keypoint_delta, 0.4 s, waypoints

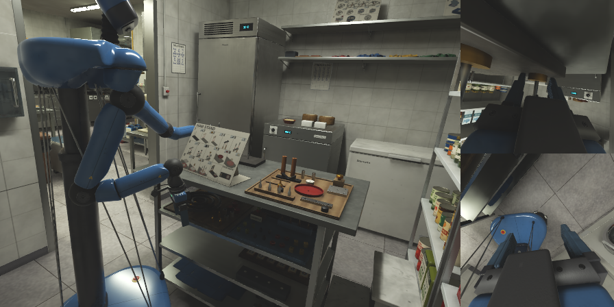R -174 555 992, 14 99 6, 44 -1 -90, 94. L -65 480 1902, 78 60 18, -22 -1 98, 48. Base. Camera 1383, 1 26 96, 100 -5 0

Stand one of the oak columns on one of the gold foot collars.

R500500500 L457437490499500501499500501 B500500500
